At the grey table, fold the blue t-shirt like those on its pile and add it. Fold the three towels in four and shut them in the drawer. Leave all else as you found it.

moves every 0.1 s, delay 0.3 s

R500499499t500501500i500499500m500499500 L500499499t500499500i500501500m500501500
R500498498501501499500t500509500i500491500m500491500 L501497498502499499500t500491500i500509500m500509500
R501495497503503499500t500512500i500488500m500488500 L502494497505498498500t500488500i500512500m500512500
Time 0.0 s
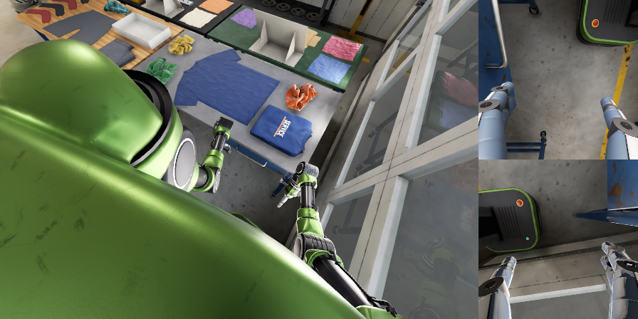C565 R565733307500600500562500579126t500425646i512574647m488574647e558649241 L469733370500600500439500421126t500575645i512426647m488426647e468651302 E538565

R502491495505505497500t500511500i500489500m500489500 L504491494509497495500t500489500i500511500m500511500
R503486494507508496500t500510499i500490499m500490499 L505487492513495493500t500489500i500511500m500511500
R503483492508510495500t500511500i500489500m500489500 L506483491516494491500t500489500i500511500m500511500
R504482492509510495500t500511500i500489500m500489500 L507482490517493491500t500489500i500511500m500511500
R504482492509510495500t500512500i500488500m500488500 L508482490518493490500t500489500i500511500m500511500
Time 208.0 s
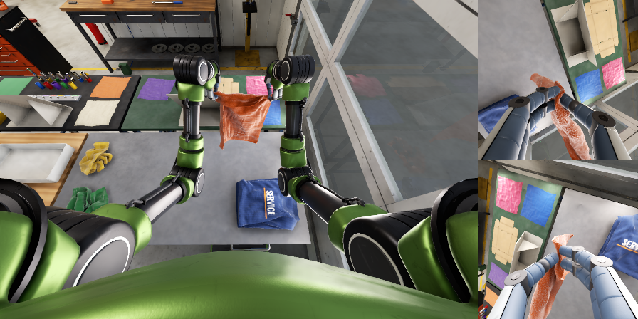C562 R533623396500595531543528414001t500492646i512510646m488510646e548636303 L473622395500595531542472587000t500509645i512495647m488494647e455635302 E500562

B500503500
B500511500
B499520500
B498529500
B498537500
B498544501
B498551501
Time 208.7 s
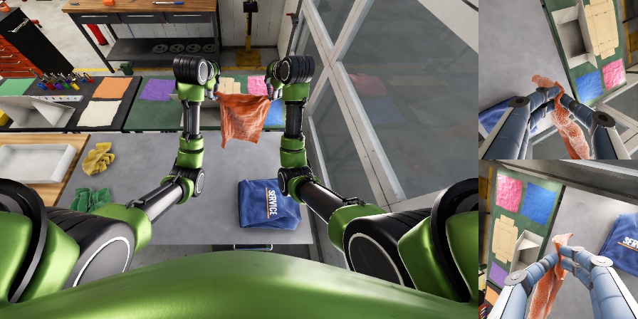C562 R532623396500595530543528414001t500492646i512510646m488510646e545636303 L472622395499595531542472587000t500509645i512495647m488494647e452635302 E500562

B497556500
B497560500
B497563500
B497565501
B496565501
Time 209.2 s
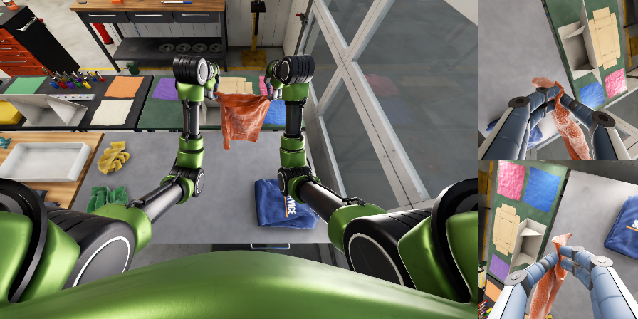C562 R533623396500595531543528414001t500492646i512510646m488510646e548636303 L473622395500595531542472587000t500509645i512495647m488494647e455635302 E500562

B496565501
R499499498 L499499498 B497563500
B497560500
B497556500
B498551500
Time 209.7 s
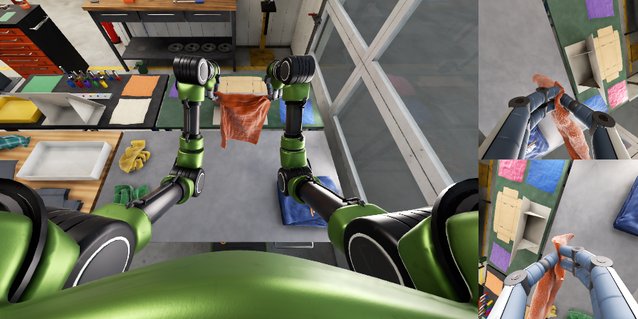C562 R533623396500595531543528414001t500492646i512510646m488510646e549636303 L473622395500595531542472587000t500509645i512495647m488494647e456635303 E500562

B498544500
B498536501
B499528501
B499520500
B499511500
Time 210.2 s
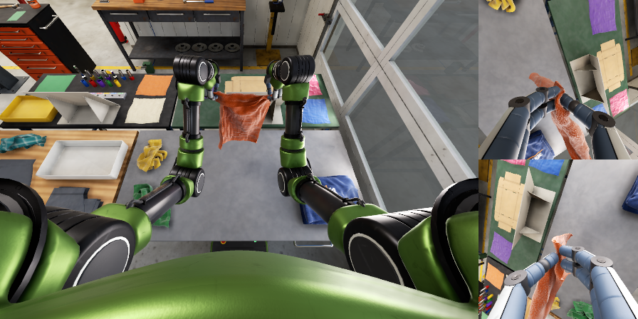C562 R533623396501595531543527414001t500492646i512510646m488510646e550636303 L473623395500595531542472587000t500509645i512495647m488494647e457635302 E500562

hold
hold
hold
hold
hold
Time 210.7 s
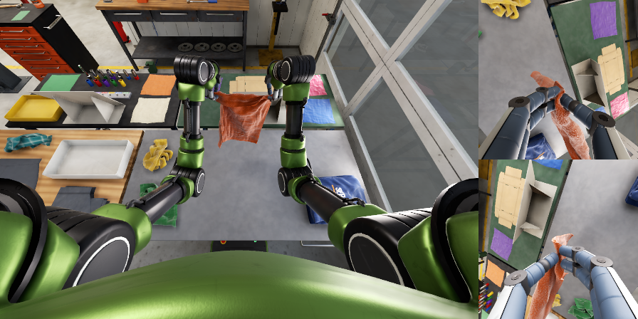C562 R533623396500595531543528414001t500492646i512510646m488510646e549636303 L473622395500595531542472587000t500509645i512495647m488494647e456635303 E500562

hold
hold
hold
hold
hold
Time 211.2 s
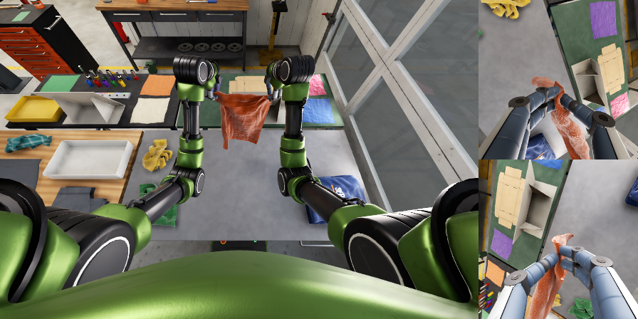C562 R533623396500595531543528414001t500492646i512510646m488510646e548636303 L473622395500595531542472587000t500509645i512495647m488494647e455635302 E500562

hold
hold
hold
L497500498
L495501499500499500500
